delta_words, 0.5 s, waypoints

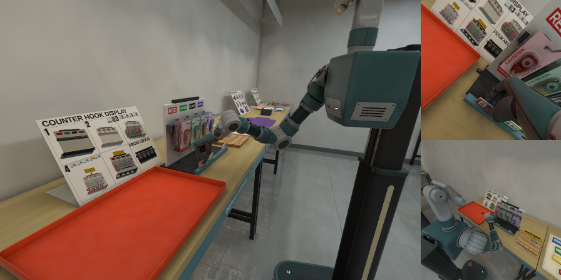R -30 350 860, -7 100 3, -93 -7 35, 1, tips 15 38 124, 23 54 125, 6 53 126, -10 43 56, -22 42 51. Base. Camera 400, 1 28 96, 100 -2 0

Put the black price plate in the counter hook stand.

R right 0 open 11t500496500i500506500m500506500r500498503l500499504 B500500500
